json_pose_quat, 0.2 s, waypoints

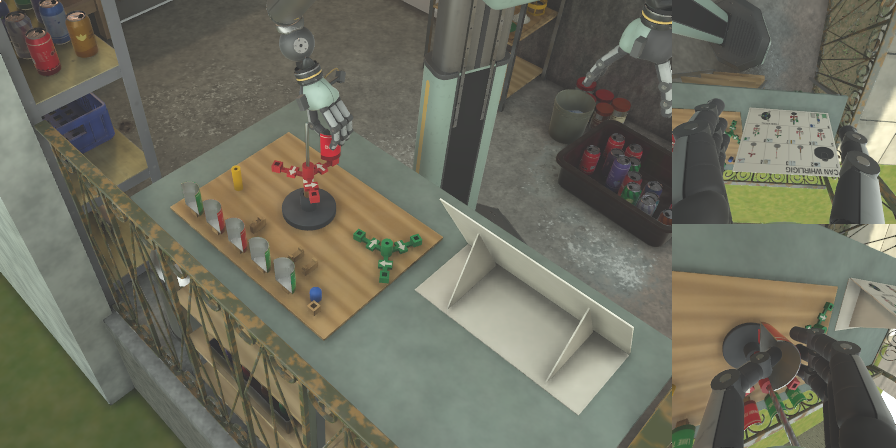R 122 -500 192, 41 19 -89, 76 47 45, 12, tips 0 -12 143, 23 16 147, 0 18 148, -23 12 146. L 482 -48 448, 0 0 -100, 93 37 0, 126, tips 0 76 145, 23 -74 147, 0 -74 147, -23 -74 147. Camera 1229 -950 1232, -62 25 -75, 38 92 0
{"right": {"position": [0.122, -0.500, 0.192], "rotation": [0.134, 0.477, 0.848, 0.190], "gripper": 0.012, "thumb": [0.000, -0.012, 0.143], "index": [0.023, 0.016, 0.147], "middle": [0.000, 0.018, 0.148], "ring": [-0.023, 0.012, 0.146]}, "left": {"position": [0.482, -0.048, 0.448], "rotation": [0.001, -0.559, -0.829, -0.001], "gripper": 0.126, "thumb": [0.000, 0.076, 0.145], "index": [0.023, -0.074, 0.147], "middle": [0.000, -0.074, 0.147], "ring": [-0.023, -0.074, 0.147]}}

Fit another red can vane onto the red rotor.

{"right": {"position": [0.118, -0.501, 0.231], "rotation": [0.125, 0.455, 0.861, 0.189], "gripper": 0.033, "thumb": [0.000, -0.027, 0.145], "index": [0.023, 0.028, 0.147], "middle": [0.000, 0.026, 0.147], "ring": [-0.023, 0.025, 0.147]}}
